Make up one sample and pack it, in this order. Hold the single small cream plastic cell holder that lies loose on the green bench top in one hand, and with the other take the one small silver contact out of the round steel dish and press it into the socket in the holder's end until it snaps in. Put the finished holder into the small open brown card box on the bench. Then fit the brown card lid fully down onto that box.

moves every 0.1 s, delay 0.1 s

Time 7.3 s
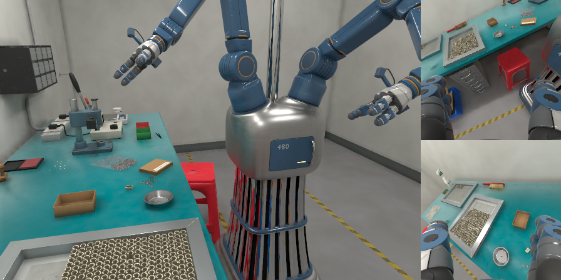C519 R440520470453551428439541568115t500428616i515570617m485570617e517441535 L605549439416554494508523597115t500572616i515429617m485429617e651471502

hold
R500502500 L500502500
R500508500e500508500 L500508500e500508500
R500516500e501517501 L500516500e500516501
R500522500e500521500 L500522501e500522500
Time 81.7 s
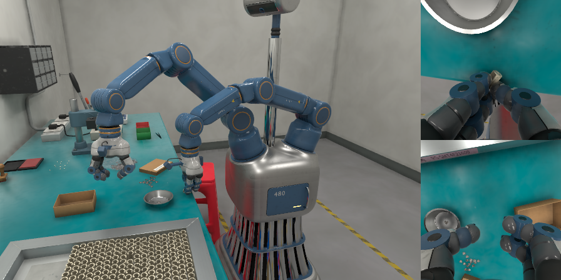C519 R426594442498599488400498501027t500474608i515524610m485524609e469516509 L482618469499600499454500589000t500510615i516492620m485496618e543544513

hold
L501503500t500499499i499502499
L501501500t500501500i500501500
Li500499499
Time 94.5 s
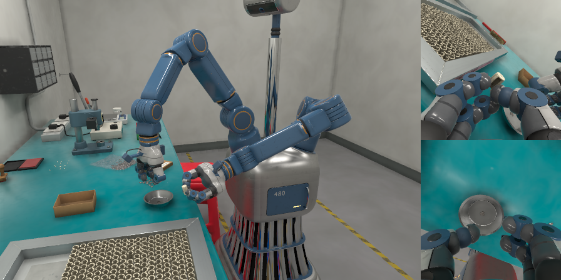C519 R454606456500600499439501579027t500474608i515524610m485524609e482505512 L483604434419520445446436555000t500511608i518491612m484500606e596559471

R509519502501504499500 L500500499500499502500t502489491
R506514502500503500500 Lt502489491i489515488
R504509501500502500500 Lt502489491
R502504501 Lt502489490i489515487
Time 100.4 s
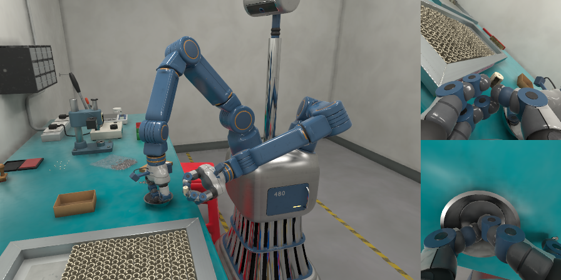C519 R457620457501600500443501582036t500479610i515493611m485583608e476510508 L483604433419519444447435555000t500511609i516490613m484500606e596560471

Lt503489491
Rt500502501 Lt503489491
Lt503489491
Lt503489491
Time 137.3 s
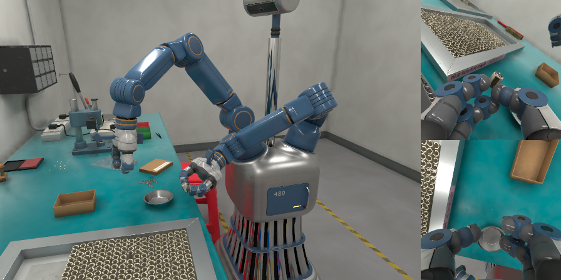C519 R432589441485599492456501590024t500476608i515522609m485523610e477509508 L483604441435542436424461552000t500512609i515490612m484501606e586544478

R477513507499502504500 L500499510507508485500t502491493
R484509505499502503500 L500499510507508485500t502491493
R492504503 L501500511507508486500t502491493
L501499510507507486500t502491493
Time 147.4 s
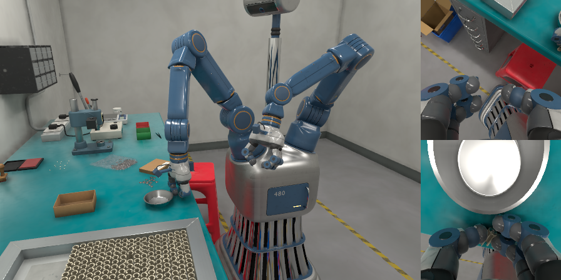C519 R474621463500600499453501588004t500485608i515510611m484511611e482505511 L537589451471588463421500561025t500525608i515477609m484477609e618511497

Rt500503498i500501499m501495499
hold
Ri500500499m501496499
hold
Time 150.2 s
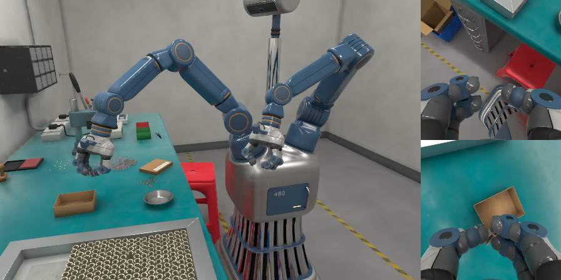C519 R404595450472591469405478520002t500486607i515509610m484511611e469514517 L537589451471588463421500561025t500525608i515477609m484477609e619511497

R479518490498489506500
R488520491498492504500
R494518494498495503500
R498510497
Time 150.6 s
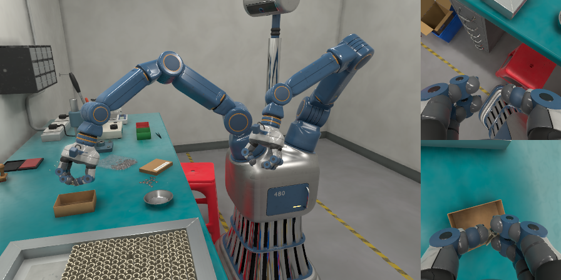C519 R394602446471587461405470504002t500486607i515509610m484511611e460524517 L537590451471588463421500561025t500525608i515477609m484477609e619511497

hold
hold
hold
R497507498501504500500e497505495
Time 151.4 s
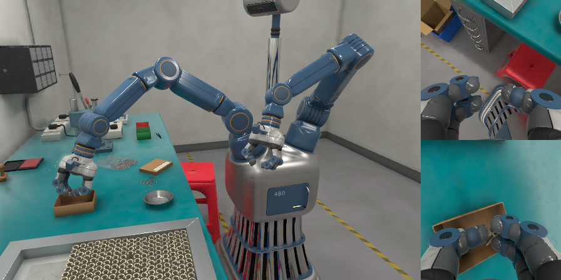C519 R392611443467588465406469512002t500486607i515509610m484511611e458529511 L537590451471588463421500561025t500525608i515477609m484477609e618511497

R499512500
R500510501
R500508500
R500505500
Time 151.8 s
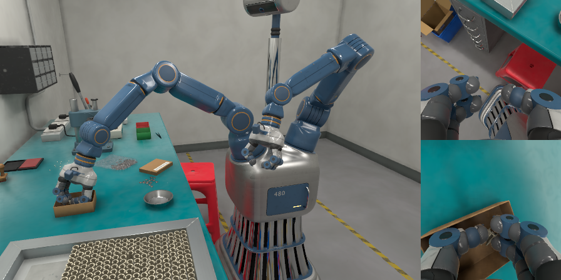C519 R391616443466588467406469515002t500486607i515509610m484511611e457531509 L537589451471588463421500561025t500525608i515477609m484477609e618511497

R500503500
hold
hold
hold
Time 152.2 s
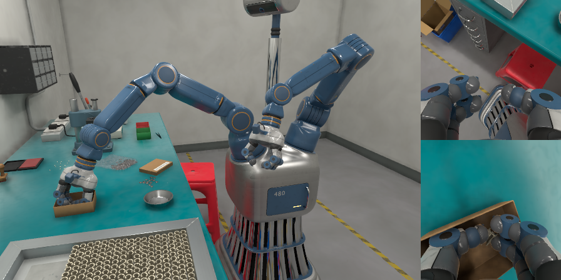C519 R391618443466588467406469515002t500486607i515509610m484511611e457532509 L537590451471588463421500561025t500525608i515477609m484477609e618511497

Rt500501500m501498499
R500500500t500499500m500499500
Ri500502499m500502499
Rt500498500i500503499m500503499
Rt500498500i500504499m500504500
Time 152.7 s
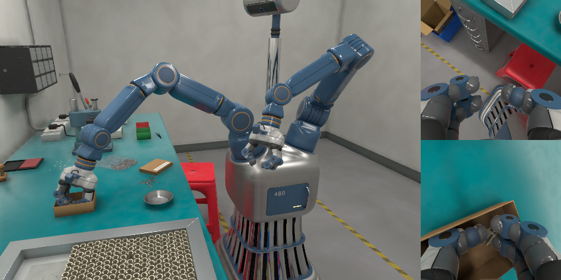C519 R391618442466588467406469515003t500485608i515509609m484512611e457532509 L537590451471588463421500561025t500525608i515477609m484477609e618511497

Rt500497500i500504500m500504499
Rt500497500i500506500m501505499
hold
Ri500505501
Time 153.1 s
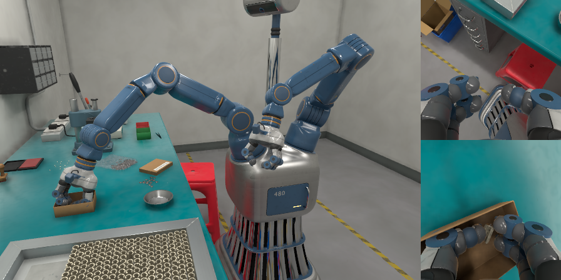C519 R391618443466588467406469515010t500482608i515513608m484516610e457532509 L537590451471588463421500561025t500525608i515477609m484477609e618511497

Rm500501500
hold
hold
R500496501
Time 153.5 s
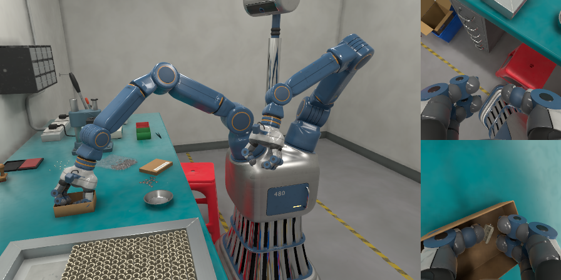C519 R391618443466588467406469515014t500481608i515518609m485518610e457532509 L537590451471588463421500561025t500525608i515477609m484477609e618511497

R500491501
R500487501
R500484501
R501479503501501499500
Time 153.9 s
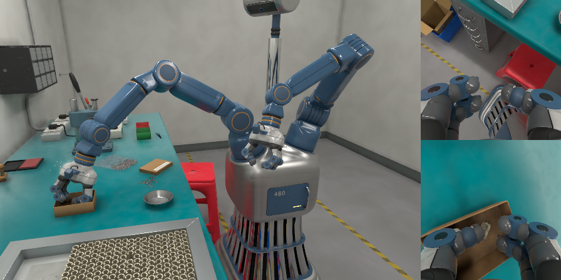C519 R391613443466588467406469515015t500481608i515518609m485518610e458529510 L537590451471588463421500561025t500525608i515477609m484477609e618511497

R502474505501502498500
R507470509502503496500
R511468513504505494500
R512472513504505494500e510485506
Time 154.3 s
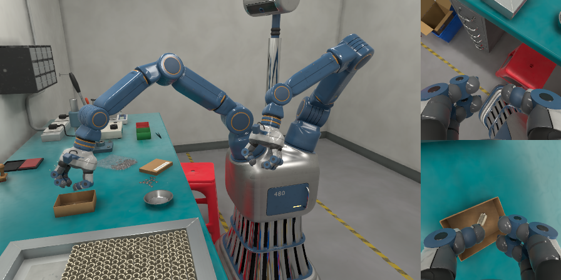C519 R393602446468590470405473517015t500481608i515518609m484518610e461524511 L537590451471588463421500561025t500525608i515477609m484477609e618511497

R510478511504504495500
R506489507
R502497502501501499500
hold
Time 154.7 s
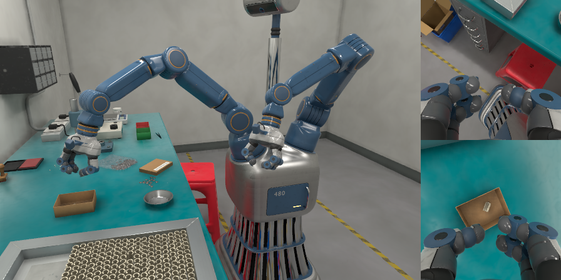C519 R397594450472593476405477521015t500481608i515518609m484518610e465519513 L537590451471588463421500561025t500525608i515477609m484477609e618511497

hold
hold
Rt500493505i500507505m500506504
Rt500477513i500523512m500523511
Rt500459511i500537511m500537511
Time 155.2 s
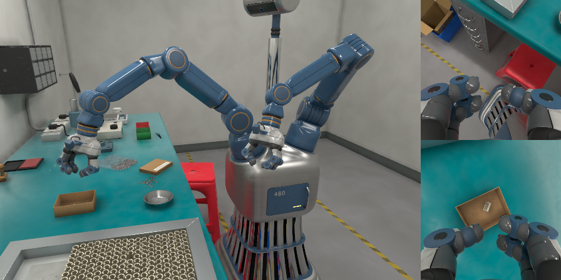C519 R397594450472593476405477521027t500474613i515524614m484524614e465519513 L537590451471588463421500561025t500525608i515477609m484477609e618511497

Rt500457504i500544504m500545504
Rt500466496m500533498
hold
R500499500i500510496m500510496
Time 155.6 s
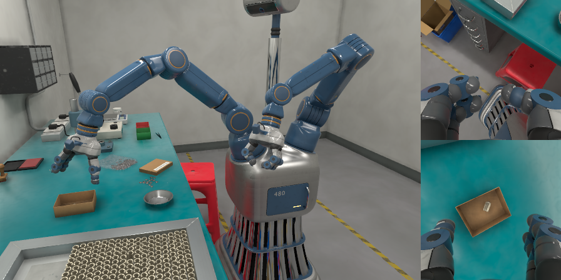C519 R397594450472593476405477521106t500434618i515563620m484563620e465519513 L537590451471588463421500561025t500525608i515477609m484477609e618511497

hold
R501499502t500500499i500501499m500500499
R506497510499502498500t500508500i500494499m500492500
R513494519498505496500t500511500i500490500m500495500
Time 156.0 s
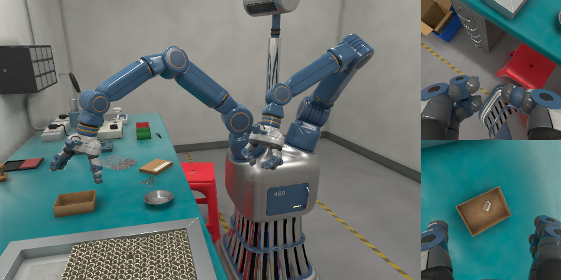C519 R398594452473593476405479523113t500431616i515567618m484566618e466517514 L537590450471588463421500561025t500525608i515477609m484477609e618511497

R520491528497508494500t500505500i500496500m500496500
R524489535497510493500t500504499i500497499m500496499
R527489540497510493500t500501500i500499500m500498500
R529491542498510492500t500507502i500494501m500495501
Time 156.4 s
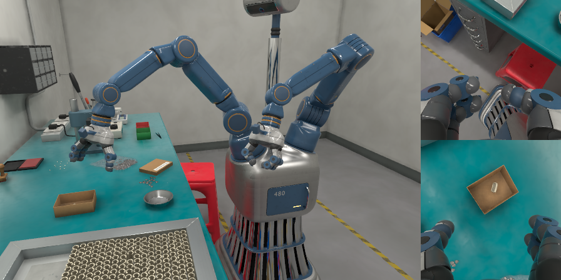C519 R408589466478594475408489537099t500438616i515560618m484560618e478506520 L537590451471588463421500561025t500525608i515477609m484477609e618511497

R529493543499509492500t500501500i499500500m500499500
R528497543500507492500t500505501i500496501m500496501
R528501543502505493500t500498499i500501499m500500499
R528505543505503494500t500502500i500498500m500498500e523490500
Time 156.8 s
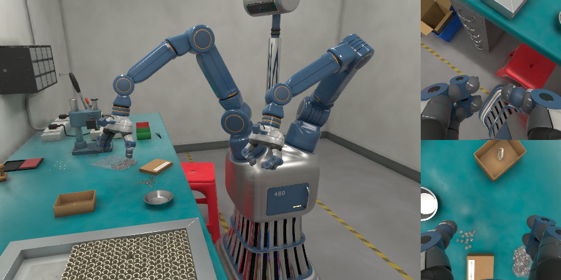C519 R421588485486596477412498547093t500442617i515558618m484558618e492498519 L537590451471588463421500561025t500525608i515477609m484477609e618511497

R528509543507501494500t500498499i500501499m500501499
R529513543508499494500
R527514543508498495500
R526514541509498495500
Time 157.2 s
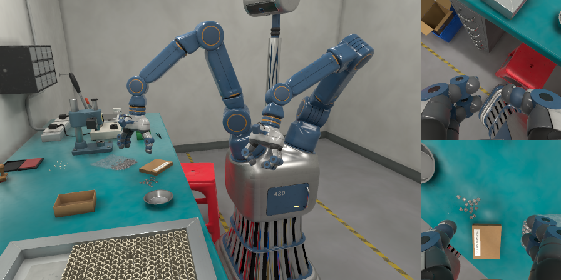C519 R432592502492599486412500547095t500440616i515558618m484558617e498495520 L537590451471588463421500561025t500525608i515477609m484477609e618511497

R523513536508498495500
R519511530507498496500
R515509524506499497500
R511507517504499498500
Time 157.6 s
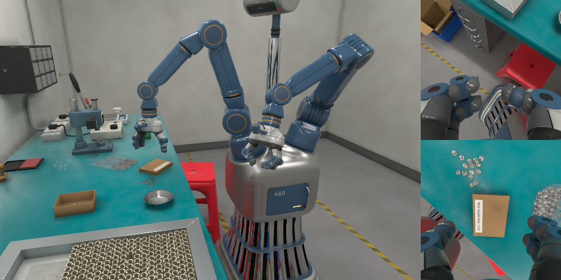C519 R442598518499600498411500545096t500440616i515559617m484559617e502494520 L537590451471588463421500561025t500525608i515477609m484477609e618511497

R506503509
R502501503
hold
hold
R499510499
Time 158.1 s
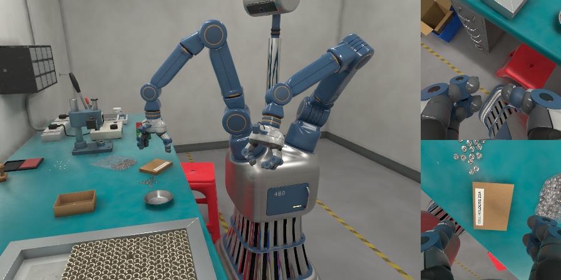C519 R444599520500600500410500544096t500440616i515559617m484559617e502494520 L537590451471588463421500561025t500525608i515477609m484477609e618511497

R499522498
R498528498
R499528498
R500524499
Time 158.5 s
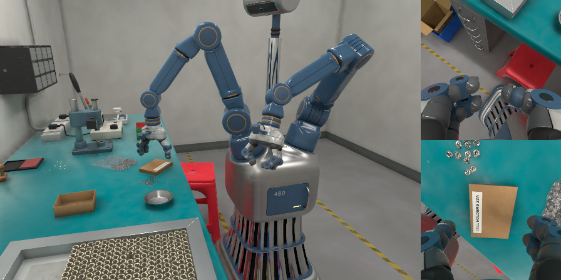C519 R443609519500600500410501544096t500440616i515559617m484559617e493497522 L537590451471588463421500561025t500525608i515477609m484477609e618511497

R499519500
R499514500
R500511500
R501508500
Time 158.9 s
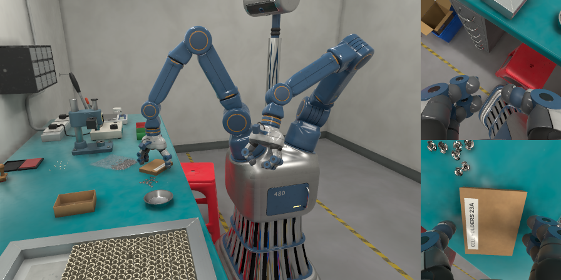C519 R443617519500600500410500544096t500440616i515559617m484559617e487500522 L537589451471588463421500561025t500525608i515477609m484477609e618511497

R500505500
R500503500
hold
hold
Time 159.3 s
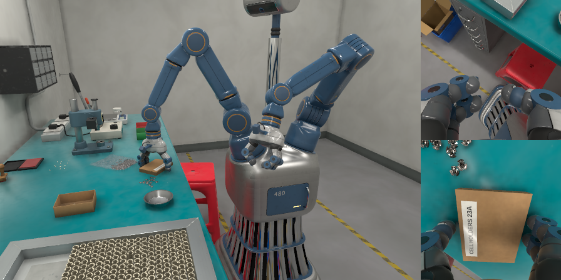C519 R443619519500600500410500544096t500440616i515559617m484559617e486500522 L537589451471588463421500561025t500525608i515477609m484477609e618511497

Rt500506500i500494500m500494500
Rt500511500i500488500m500488500
Rt500512500i500487500m500487500
Rt500512500i500487500m500487500
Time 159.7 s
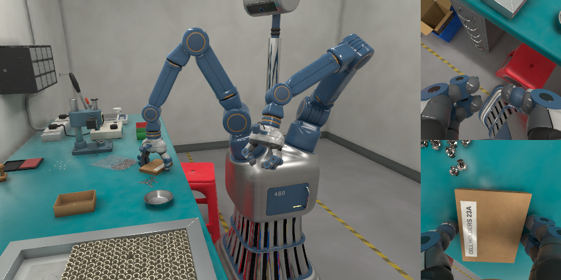C519 R443619519500600500410500544085t500446616i515554617m484553617e486500522 L537590451471588463421500561025t500525608i515477609m484477609e618511497

Rt500501500i500499500m500499500
Rt500503500i500497500m500497500
Rt500507500i500495501m500494501
Rt500509500i500493501m500493501
hold
Rt500509500i500492500m500491500
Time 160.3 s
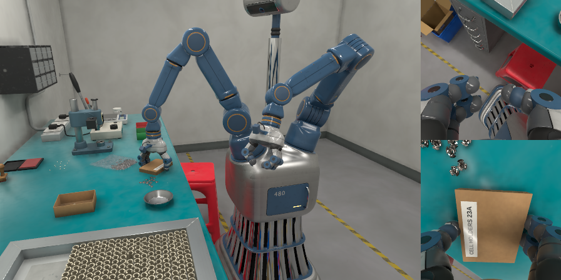C519 R443619519499600500410500544080t500449616i515552617m484551617e486500522 L537590451471588463421500561025t500525608i515477609m484477609e618511497

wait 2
R501495500
R501487500
R500478500
R498473498500501499500
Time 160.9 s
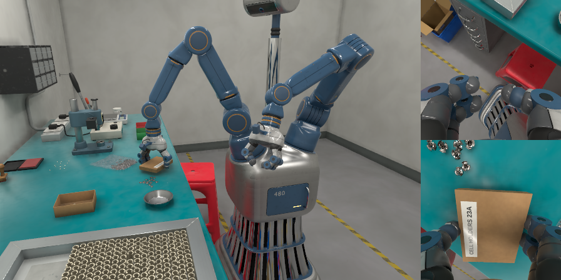C519 R443613519500600500410500544080t500449616i515551617m484551617e491498522 L537590451471588463421500561025t500525608i515477609m484477609e618511497

R491473488500504500500
R484475477500508500500
R477485467500511500500
R473495461500513500500
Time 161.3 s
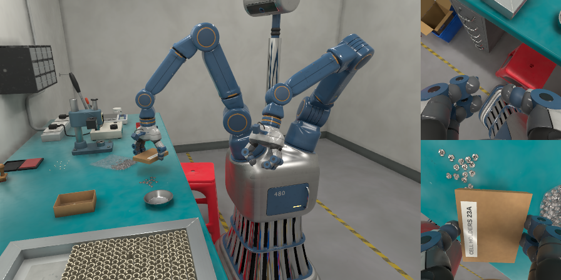C519 R438604512500600500414500552080t500449616i515551617m484551617e495497521 L537589451471588463421500561025t500525608i515477609m484477609e618511497

R472500458500513500500
R472500457500513500500
R472499457500514500500
R471499458500514500500
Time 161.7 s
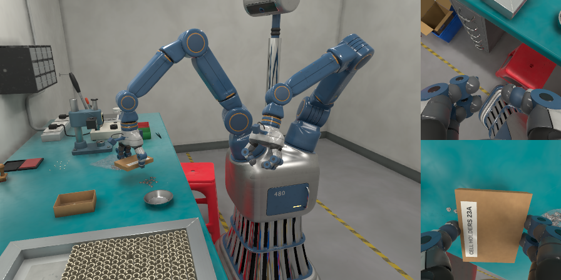C519 R425603493501600500427500568080t500449616i515551617m484551617e484502519 L537589451471588463421500561025t500525608i515477609m484477609e618511497

R471500458500514500500
R472500458499514501500
R472499459499513501500e475527485
R472499459500513500500
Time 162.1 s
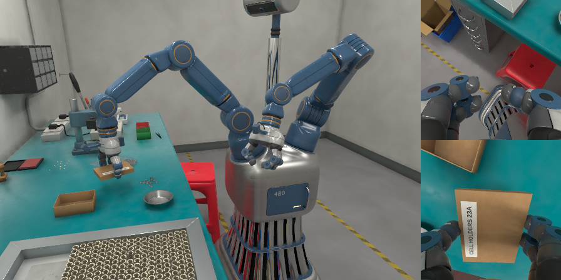C519 R411603472500600500445500583080t500449616i515551617m484551617e468516512 L537590451471588463421500561025t500525608i515477609m484477609e619511497

R472500458500513500500
R472500458500513501500
R474499463500512501500
R478499468499510501500
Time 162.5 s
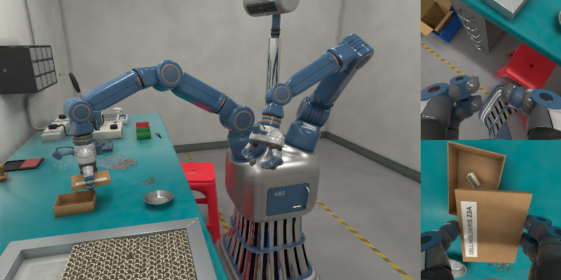C519 R399603454501600501463500593080t500449616i515551617m484551617e459534499 L537590451471588463421500561025t500525608i515477609m484477609e618511497

R482501475499508501500
R487503482500506501500
R492506490500504501500
R497508496
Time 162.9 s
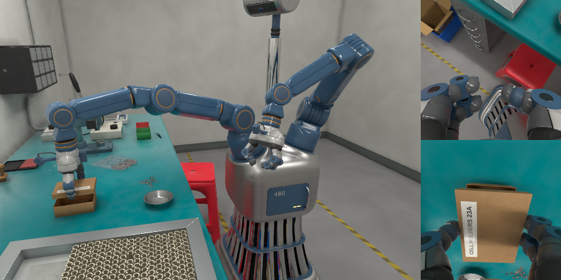C519 R393605445500600500472500596080t500449616i515551617m484551617e456550490 L537590450471588463421500561025t500525608i515477609m484477609e618511497

R499506499
hold
hold
hold
hold
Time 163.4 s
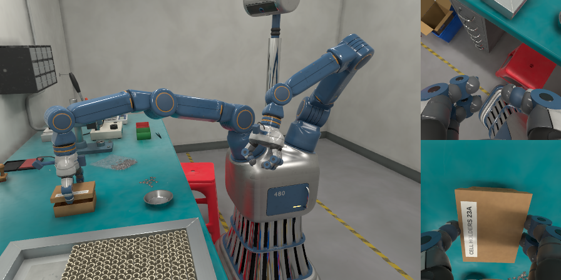C519 R393606445500600500472500596080t500449616i515551617m484551617e456551490 L537590451471588463421500561025t500525608i515477609m484477609e618511497

hold
R500504500
R500508500
R500509501501500500500
R500507500
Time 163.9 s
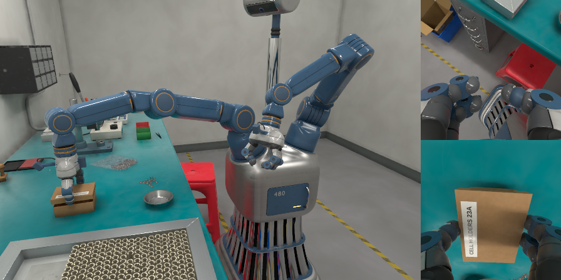C519 R393608445500600500472500596080t500449616i515551617m484551617e456551490 L537590451471588463421500561025t500525608i515477609m484477609e618511497

R501506500
R500505500
R500504501
R500504500
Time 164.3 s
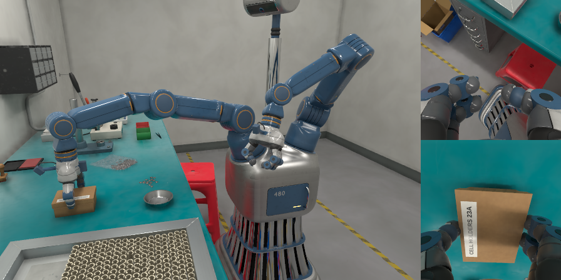C519 R393611445500600501472499596080t500449616i515551617m484551617e456552490 L537590451471588463421500561025t500525608i515477609m484477609e618511497

R500503500
R500504500
R500504500
R500504500
